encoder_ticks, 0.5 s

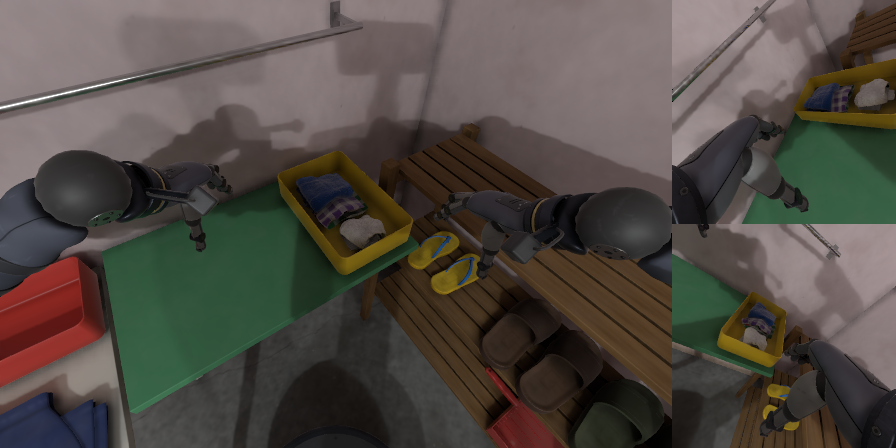R joints 48 76 -52 138 56 -57 44, 436 -210 1003, 10 13 -99, 92 38 14, 96, tips 15 -12 123, 21 106 124, 4 106 125, -13 107 122, -28 105 102. L joints 45 57 -38 136 45 -87 51, 472 206 1033, 14 -2 -99, -98 15 -14, 96, tips 15 12 123, 21 -103 125, 4 -106 125, -12 -107 122, -28 -105 102. Torso joints 709. Base. Head 0 50. Camera 127 0 1416, 64 0 -76, 0 -100 0
2594,2914,1461,3619,2687,1401,2550,96,15,-12,123,21,106,124,4,106,125,-13,107,122,-28,105,102,2562,2698,1613,3601,2560,1060,2627,96,15,12,123,21,-103,125,4,-106,125,-12,-107,122,-28,-105,102,709,0,0,2048,2048,2616

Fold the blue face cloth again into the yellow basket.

done
